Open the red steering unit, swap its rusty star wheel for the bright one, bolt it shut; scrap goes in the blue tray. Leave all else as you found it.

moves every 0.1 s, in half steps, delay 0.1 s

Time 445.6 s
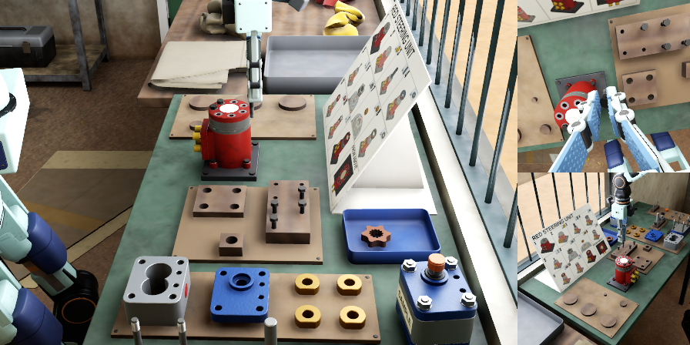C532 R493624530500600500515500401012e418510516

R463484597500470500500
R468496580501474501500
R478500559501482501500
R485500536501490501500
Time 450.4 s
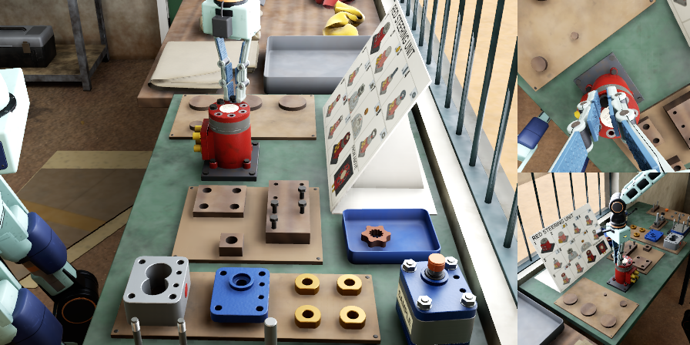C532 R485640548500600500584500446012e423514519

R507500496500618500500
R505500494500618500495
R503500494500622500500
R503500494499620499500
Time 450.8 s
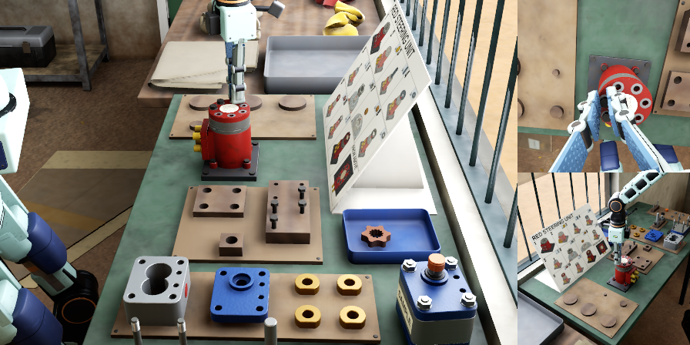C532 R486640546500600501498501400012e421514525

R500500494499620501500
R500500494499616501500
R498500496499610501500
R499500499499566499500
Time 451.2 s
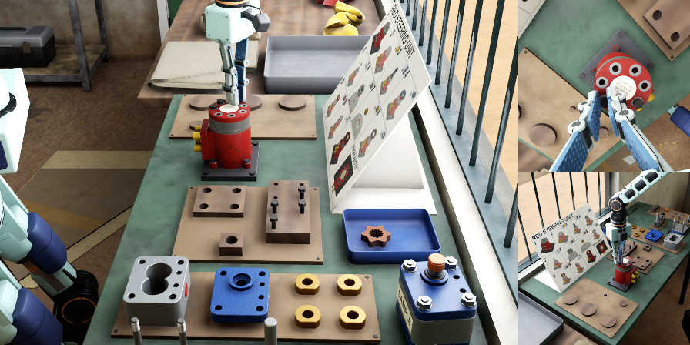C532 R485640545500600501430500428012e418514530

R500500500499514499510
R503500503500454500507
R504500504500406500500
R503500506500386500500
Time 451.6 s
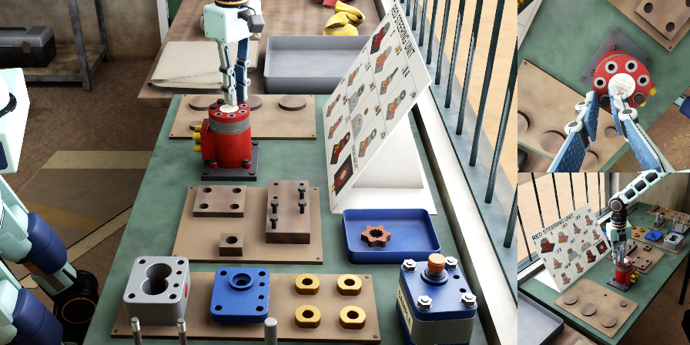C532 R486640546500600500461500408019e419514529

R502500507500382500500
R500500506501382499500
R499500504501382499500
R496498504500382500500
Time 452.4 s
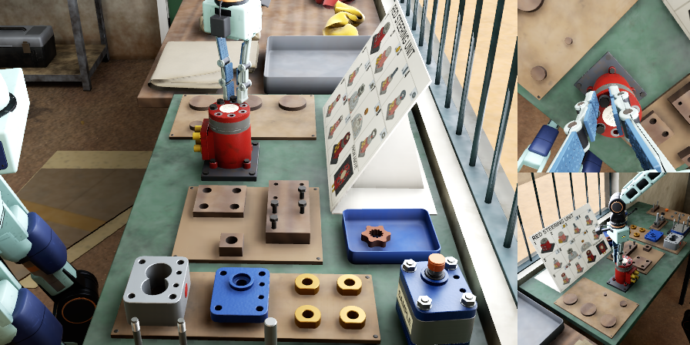C532 R485640548500600500595500468016e424514517

R503502500500570500500
R507500498500612500500e488500533
R507500496500620500495
R505500494500620500495
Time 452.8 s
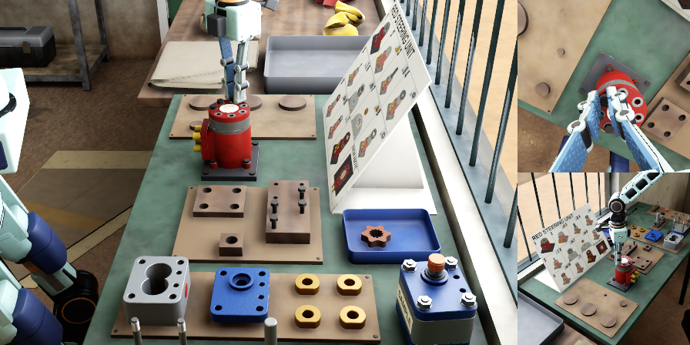C532 R485640547499600500544501410012e422514522

R504500496500620500500
R503500494499622499500
R501500493497622500500
R500500494499618501500
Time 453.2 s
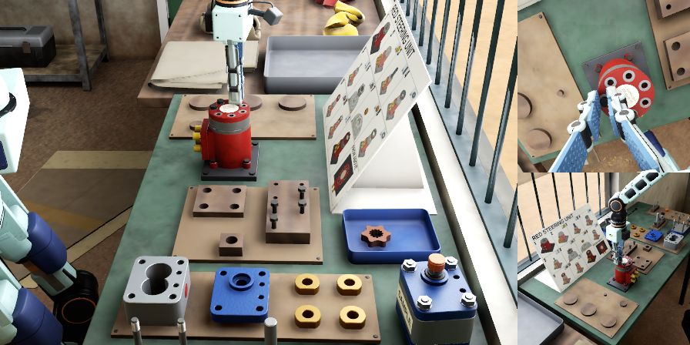C532 R485640546500600500456500410012e419514528

R498500496500610500500
R500500497499568499500
R501500499499516499510
R504500501500454500507
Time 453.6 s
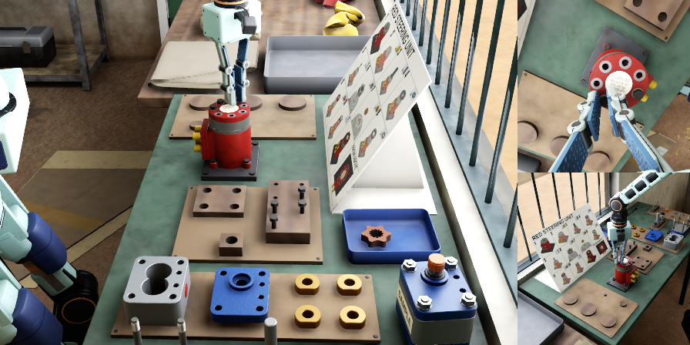C532 R485640545500600500425500434013e418514531

R504500504500406500500
R503500506500386500500
R502500507501382499500
R500500506501380499500
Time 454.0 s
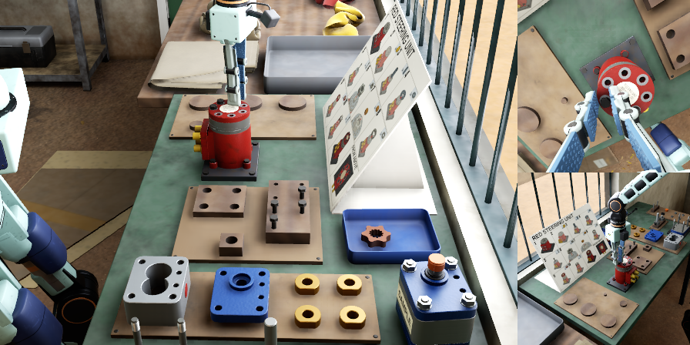C532 R486640547500600500492500400019e421514526

R497500506500380500500
R497498506500380500500
R497500506500382500500
R496500504500380500500
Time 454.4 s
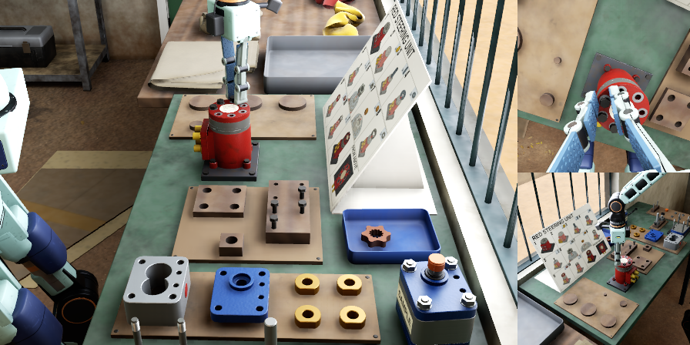C532 R485640548500600500581500441019e423514520

R494500503500396500489
R499500499500480500500
R503500497500570500500
R506500497500612500500
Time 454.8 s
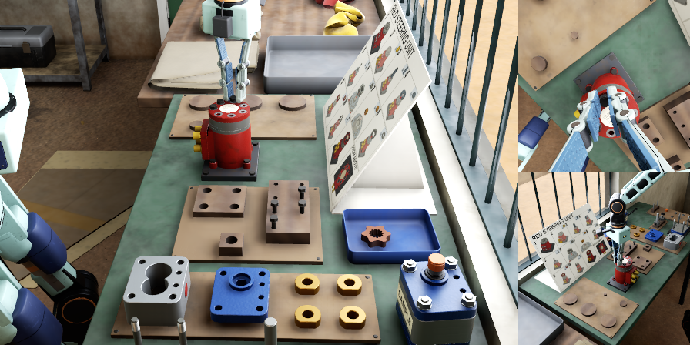C532 R485640548499600500584500446012e423514519

R507500496500618500500
R505500494500620500495
R503500494499620499500e484502534
R503500494499620499500
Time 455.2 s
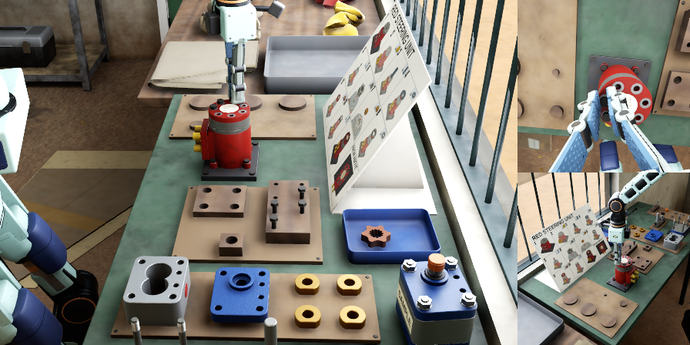C532 R486640547500600500500500400012e421514525

R500500494500620500500
R500500494499620501500
R498500496499610501500
R500500497499570499500
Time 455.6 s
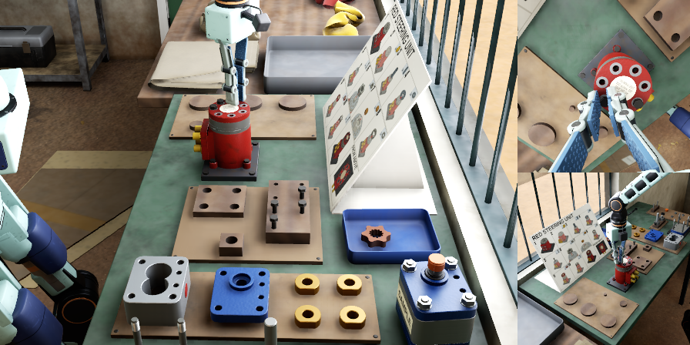C532 R485640545500600501431500428012e418514531

R500500500499524499500
hold
R501500501500500500500
R503500500500492500510
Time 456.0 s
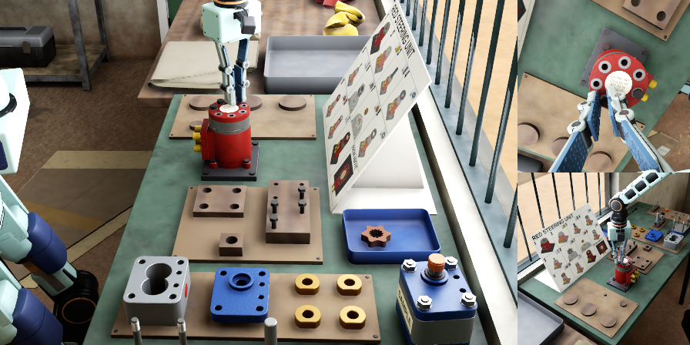C532 R485640545500600500423500436012e418514532

R503500503500450500507
R504500504500404500500
R503500506500386500500
R500500506500380500500
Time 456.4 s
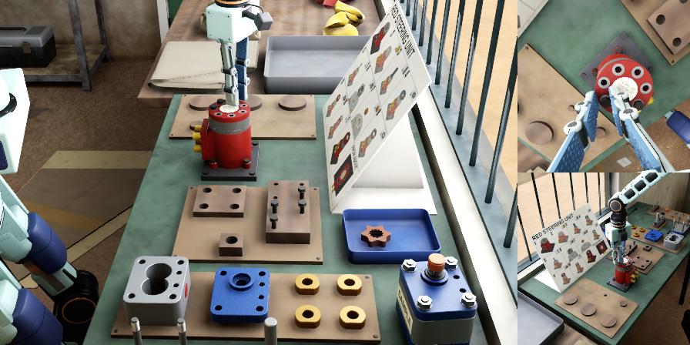C532 R486640546500600500482500402019e420514528

R500500506501382499500
R500498506501380499500
R497500506500380500500
R495500506500384500500
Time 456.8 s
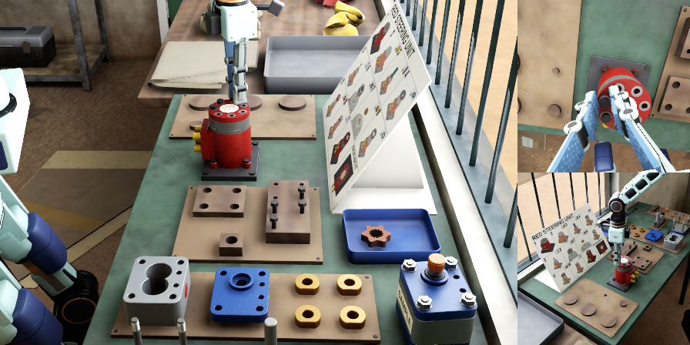C532 R486640548500600500558500418019e422514521

R494500503500382500500
R496500502500396500489
R500500500500480500500
R503502500500570500500
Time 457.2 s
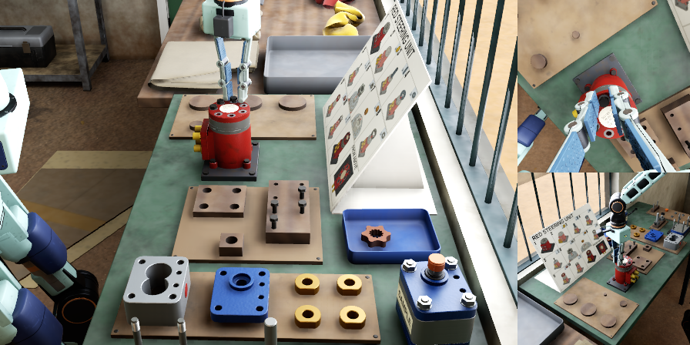C532 R485640548500600500590500456013e423514517

R507500496500612500500
R507500496500620500500
R505500494500620500495
R503500494500620500500e487502534
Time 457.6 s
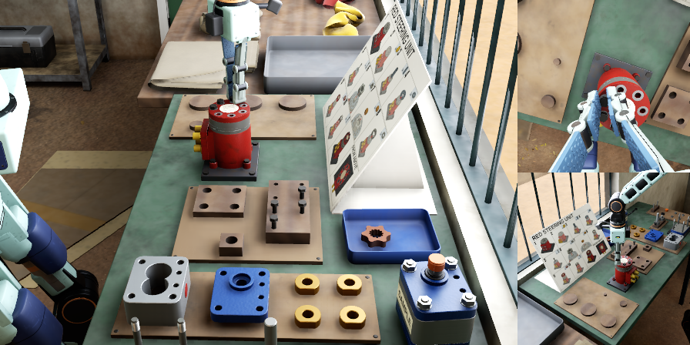C532 R486640547500600500533501406012e422514523

R503500494499620501500
R500500494497620500500
R500500494499620499500
R498500496500610500500
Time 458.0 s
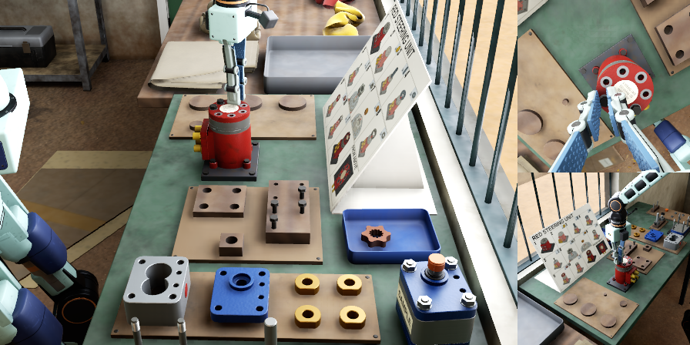C532 R485640546500600500446500416012e419514530

R500500497500568500500
R500500500500516500510
R503500503499454499507
R504500504499406499500
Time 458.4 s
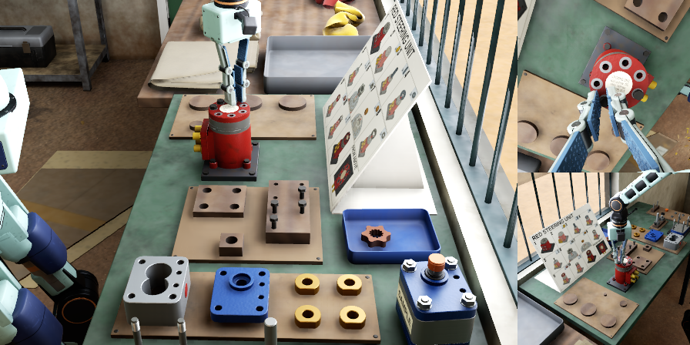C532 R486640546500600500442500419019e418514531

R503500506500384500500
R503500506500382500500
R500500506500382500500
R499498507500382500500
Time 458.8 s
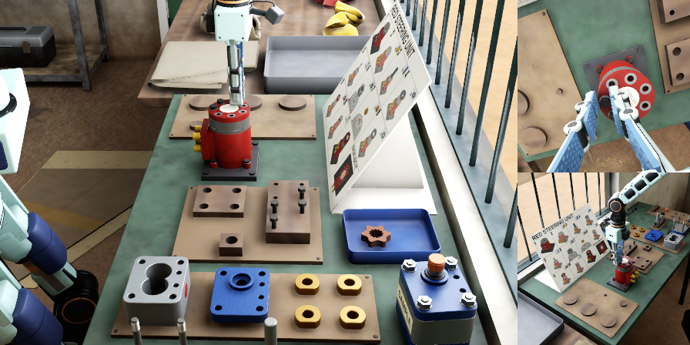C532 R486640547500600500515500401019e421514525

R497498506500380500500
R496500504500380500500
R494500503500380500500
R494500503500400500489
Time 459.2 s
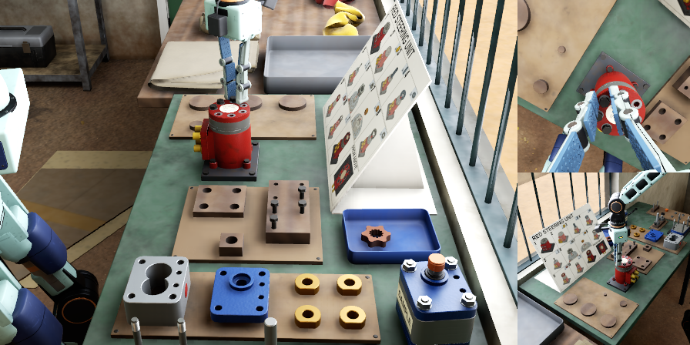C532 R485640548500600499587500451019e423514519

R499500501501482501500
R504502498501568501500
R507502496500612500500
R505500494500620500500
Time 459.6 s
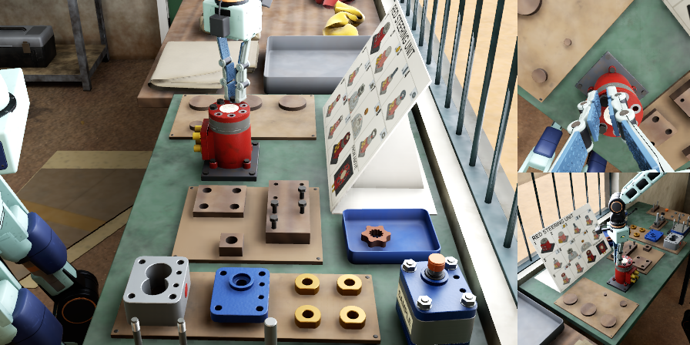C532 R485640548500600500562500422012e423514520

R505500494500620500495
R503502494500620500500
R501502493497620500500
R500502494499618501500
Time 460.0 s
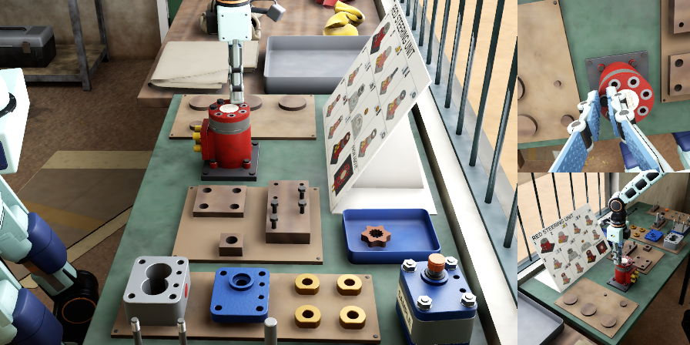C532 R486640546500600500476500403012e420514526

R497502494499620501500e485502536
R498502496497608500500
R499502499497566500500
R500500500500516500510
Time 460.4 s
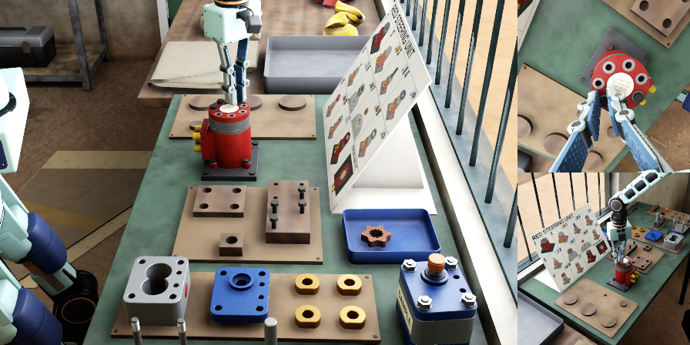C532 R485640545500600500424500435012e418514532

R503500503500454500507
R504500504500406500500
R503500506500384500500
R500500506501380499500
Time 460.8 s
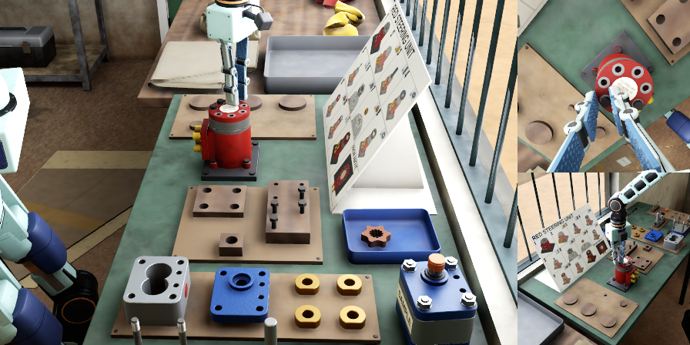C532 R486640546500600500483500402019e420514528

R500500506501380499500
R500500506500382500500
R499500507500382500500
R497500506500382500500
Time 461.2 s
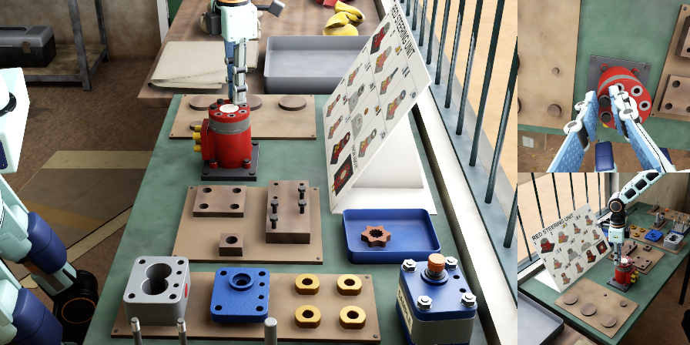C532 R486640548500600500566500425019e422514522

R494498503501380499500
R494500503500398500489
R497500500500482500500
R504500498500572500500
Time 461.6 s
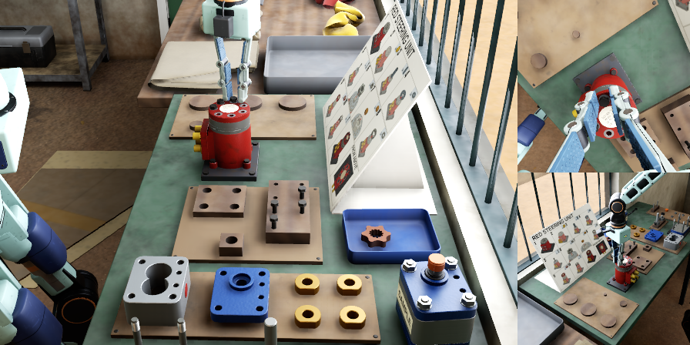C532 R485640548500600500593500463014e423513518

R506500497500612500500
R507500496500618500500
R505500494500620500500
R503500494500618500495
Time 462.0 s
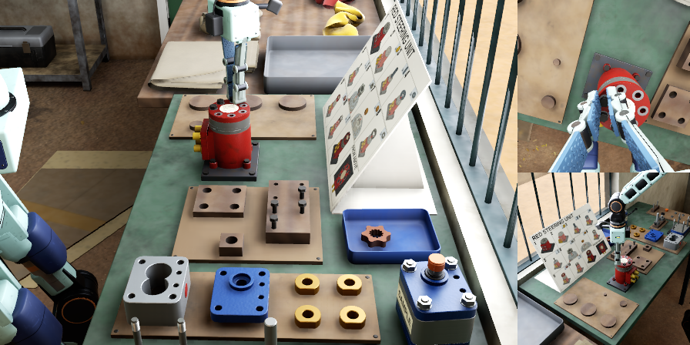C532 R486640547500600500532500405012e422514523

R503500494500618500500
R500500494500618500500
R500500494499618501500
R498500496499610501500e484506534
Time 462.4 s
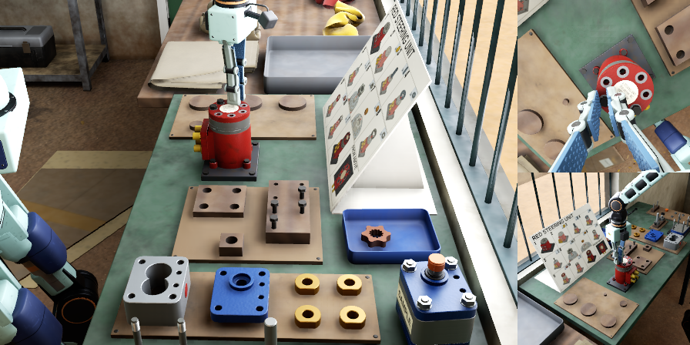C532 R485640546500600501446500416012e419514529

R499500499497568500500
R500500500499526499500
hold
hold
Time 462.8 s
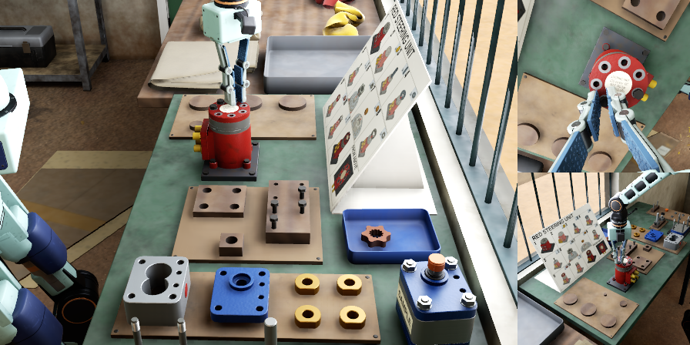C532 R485640545500600500423500436012e417515532

R503500503500450500510
R504500504500400500507
R504500504501380499500
R502500507501380499500
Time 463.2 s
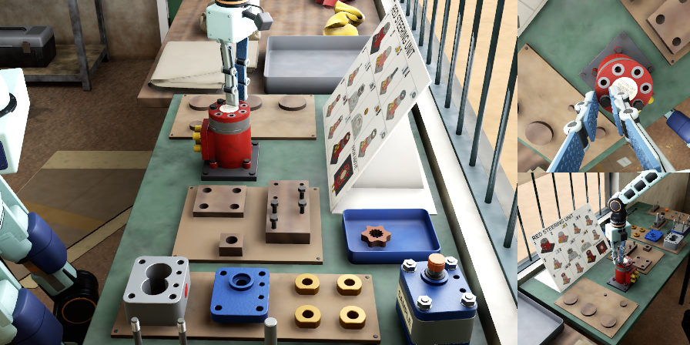C532 R486640546500600500471500404019e420514528

R499500507500380500500
R499498507500380500500
R499498504500384500500
R496500504500382500500
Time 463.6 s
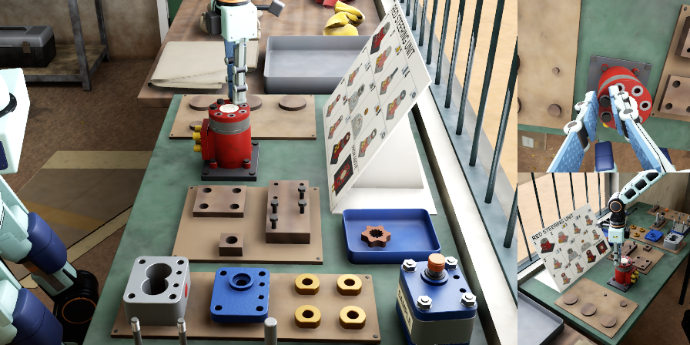C532 R486640548500600500558500418019e422514522

R494502503500384500500
R494500503500400500489
R499500501500482500500
R504500498501570501500
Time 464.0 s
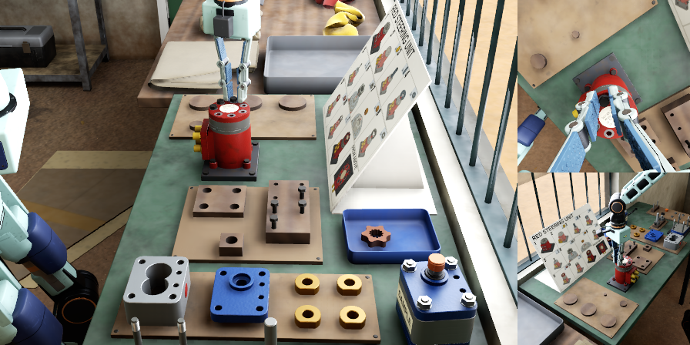C532 R485640548500600500589500455013e423514518

R507500496500612500500
R507500496500620500500
R505500494500620500495
R503500494500618500500
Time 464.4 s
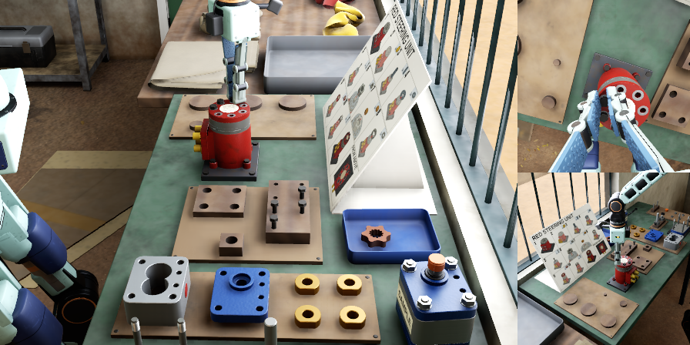C532 R486640547499600501531501405012e422514523

R503500494499616499500
R500500494497620500500
R498500496499620501500
R498500496500608500500
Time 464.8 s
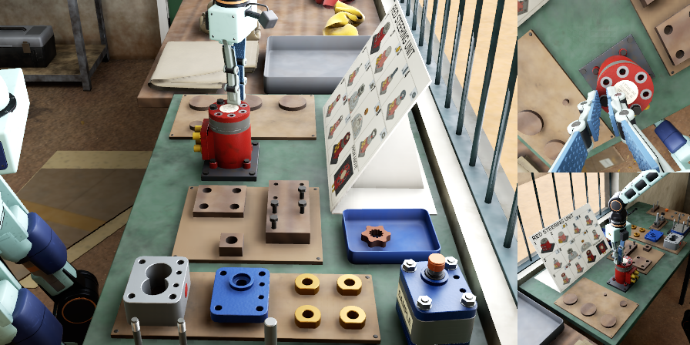C532 R485640545500600501438500422012e419514529

R499500499499568499500
R500500500499516499510
R503500503500454500507
R504500504500406500500
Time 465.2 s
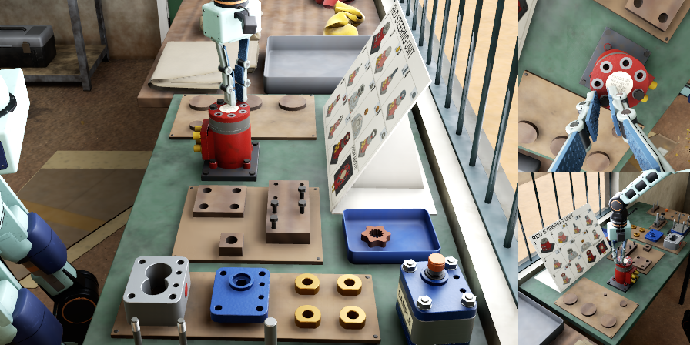C532 R485640546500600500434500425021e418514530

R503500506500386500500
R500500506500382500500
R500500506500380500500
R500500506501380499500
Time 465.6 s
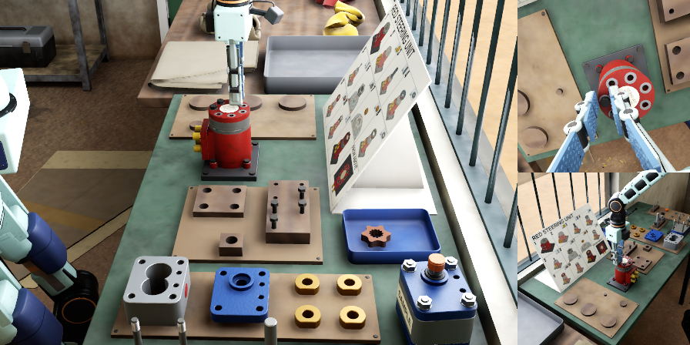C532 R486640547500600500527500404019e421514524

R497500506500382500500
R496500504500382500500
R496500504500382500500
R494500503500398500489
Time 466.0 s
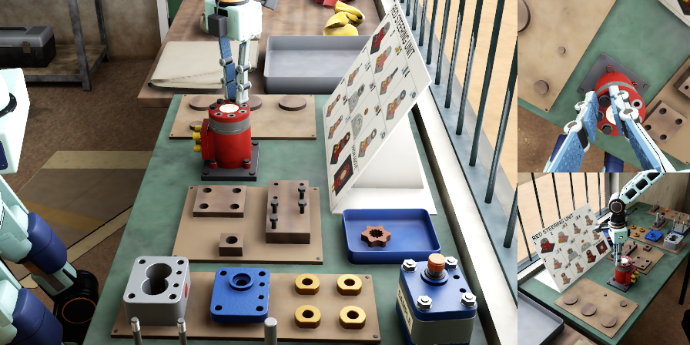C532 R485640548500600500591500459019e423514518

R497500500500482500500e499498501
R501500499500568500500
R507500496500612500500
R507500496500620500500
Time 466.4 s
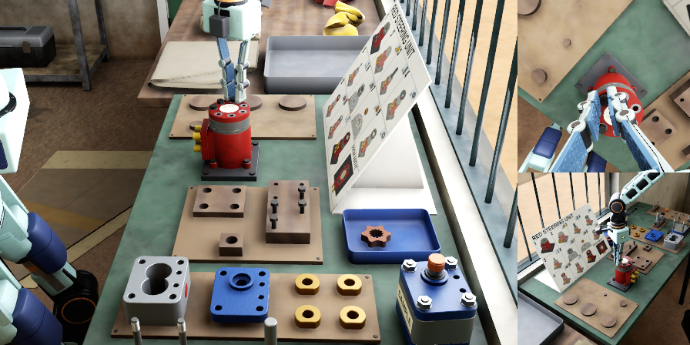C532 R485640548500600500570500428012e423514521

R505500494500618500495
R503500494500618500500
R503500494500620500500
R500500494499618501500
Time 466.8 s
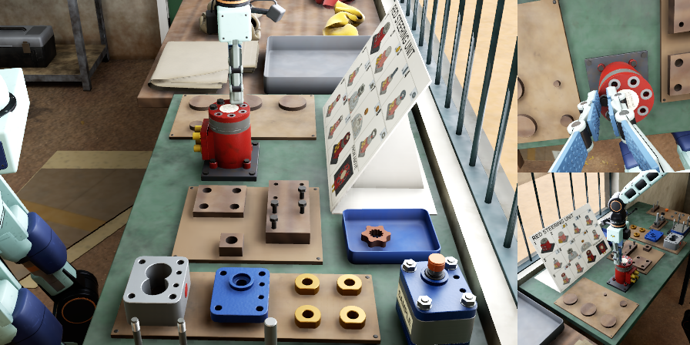C532 R486640546500600501488501401012e420514526

R500500494499618501500
R498500496497608500500
R500500497499568499500
R500500500499516499510
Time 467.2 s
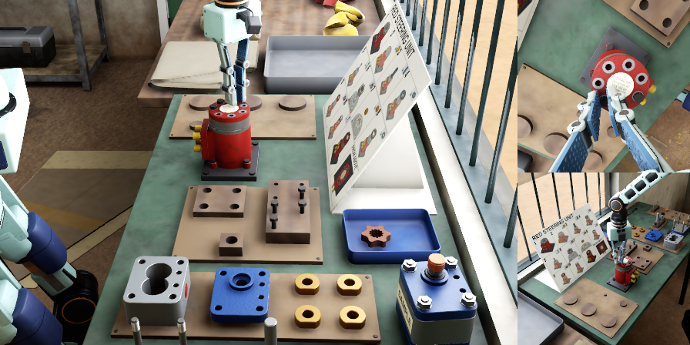C532 R485640545500600500424500435012e418514531

R503500503500454500507
R504500504500406500500
R504500504500386500500
R500500506501382499500
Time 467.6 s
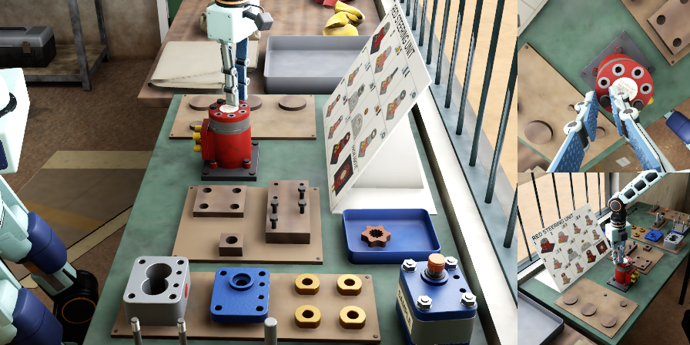C532 R486640546500600500471500404019e420514527

R499498507501382499500
R499498507500382500500
R497500506500380500500
R496502504500380500500
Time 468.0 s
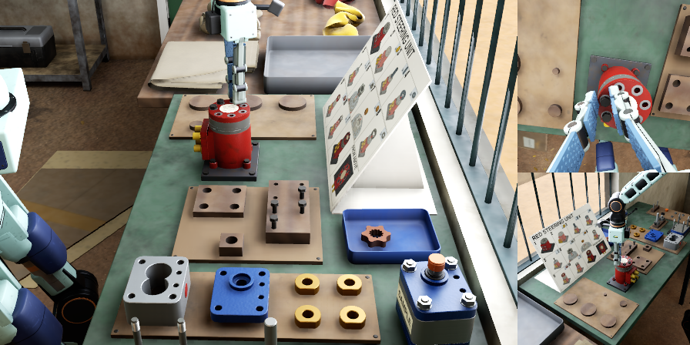C532 R485640548500600500565500424019e422514521

R494500503500380500500
R496500502500396500489
R500500500500482500500e499500501
R504500498500572500500
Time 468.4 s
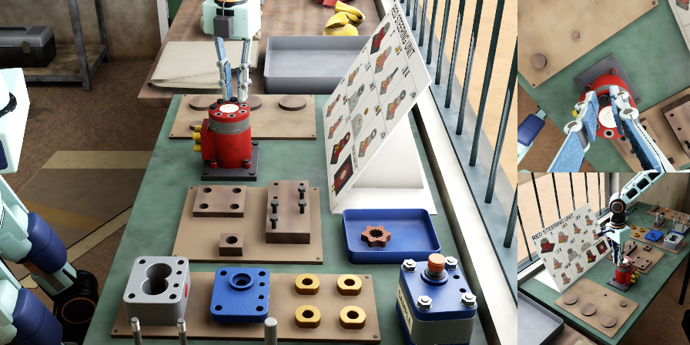C532 R485640548500600500590500456013e424514518

R507500498500612500500
R507500496500620500500
R507500496500622500495
R504500496499622499500
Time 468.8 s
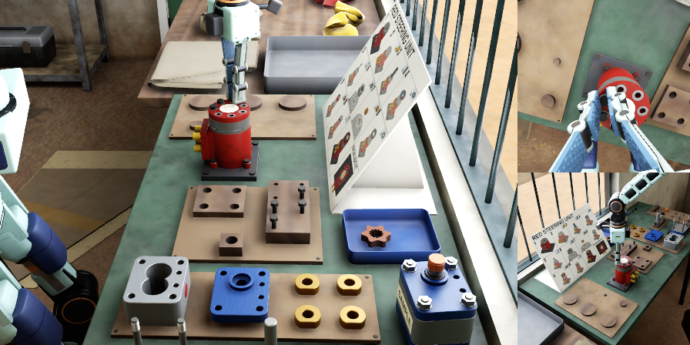C532 R485640547499600500522501403012e422514523

R503500494499620499500
R503500494499620499500
R500500494500620500500
R500500494500612500500
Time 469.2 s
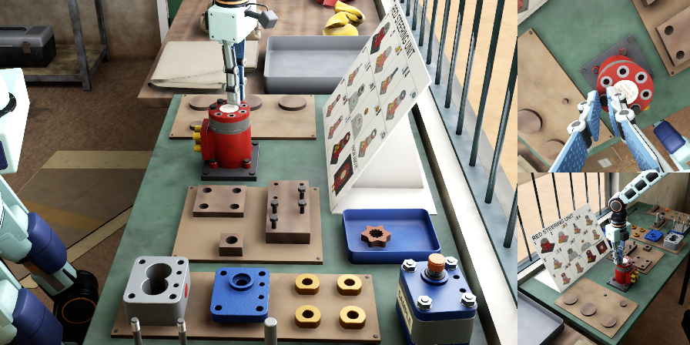C532 R485640546500600501447500415012e419514529

R500500497499572501500
hold
hold
R501500499499500499500
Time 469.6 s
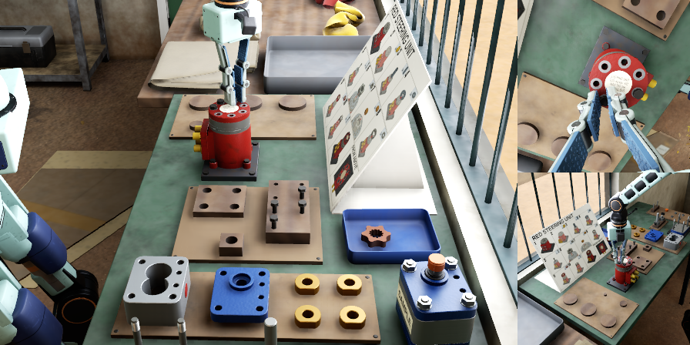C532 R485640545499600500423500436012e418514531

hold
hold
R504500501501450499510
R506500503501400499507
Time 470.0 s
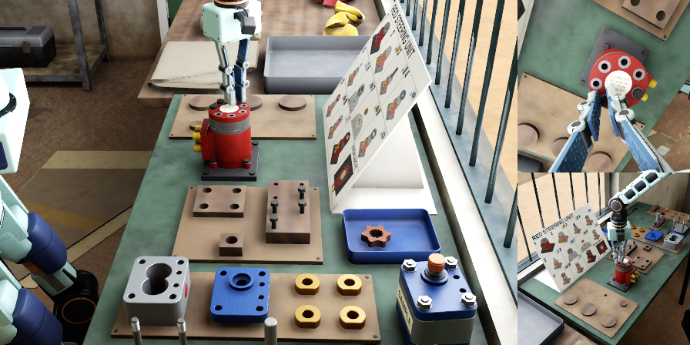C532 R486640545500600500442500418016e418514530

R506498505500384500500
R502500507500384500500
R499500507501380499500
R497500506501380499500
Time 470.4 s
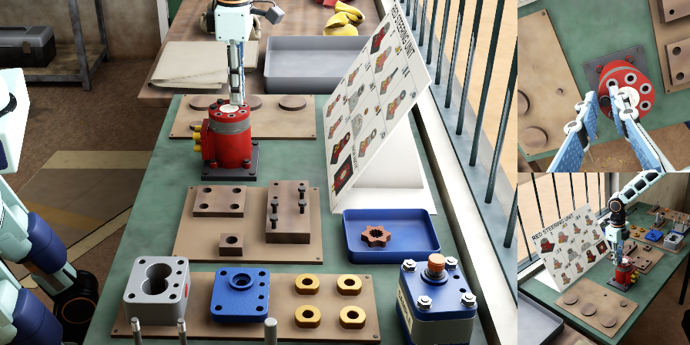C532 R486640547500600500517500401019e421514524

R497500506500384500500
R497500506500384500500
R496500504500382500500
R494500503500398500489
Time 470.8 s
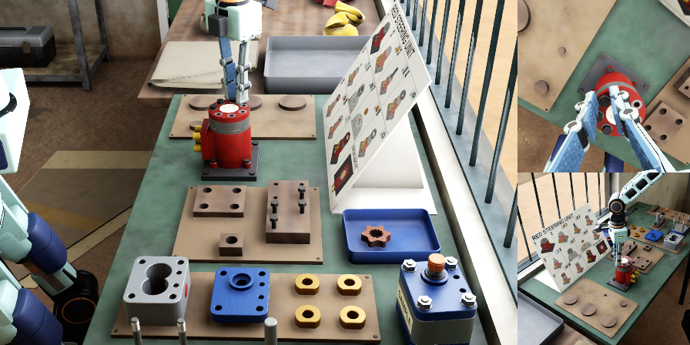C532 R485640548500600500587500451019e423514518

R497500500500480500500
R503500497500572500500e491500524
R507500496500612500500
R507500496500618500500
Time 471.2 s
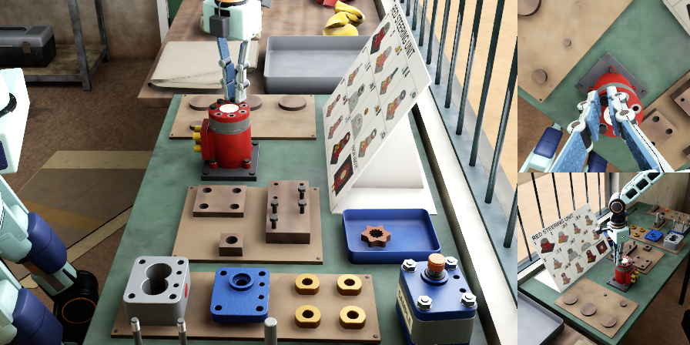C532 R485640548500600500571500429012e422514521

R505500494500620500495
R503500494500620500500
R503500494497618500500
R500500494499620501500
